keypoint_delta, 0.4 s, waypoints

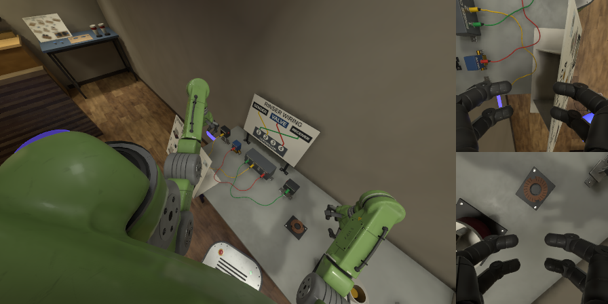R 441 694 136, 1 100 0, 17 0 99, 31, tips 18 -24 131, 18 23 131, -18 24 131, -18 -24 130. L -114 574 533, 0 100 0, -81 0 -59, 50, tips 19 33 132, 18 -33 132, -18 -33 132, -18 33 132. Base. Camera 875, 0 80 60, 100 0 0

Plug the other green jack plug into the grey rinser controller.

R504501499498501496499500505t500500500i500499500m500500500r500500500 L504499499496500498504500503t500500500i500500500m500500500r500500500 B475515552
